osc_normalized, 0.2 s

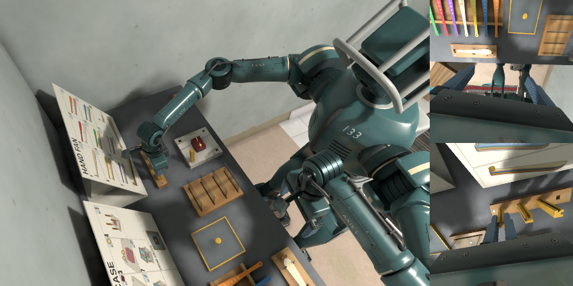R 609 -178 863, 1 0 -100, 20 -98 0, 13. L 307 172 1070, 0 0 -100, 0 -100 0, 110. Base. Camera 622 386 1768, -22 -55 -81, -95 32 4

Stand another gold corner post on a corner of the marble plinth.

[-0.011, -0.006, 0.118, 0.000, 0.000, 0.000, 0.85, 0.000, 0.000, 0.000, 0.000, 0.000, 0.000, -1.00, 0.000, 0.000, 0.000]
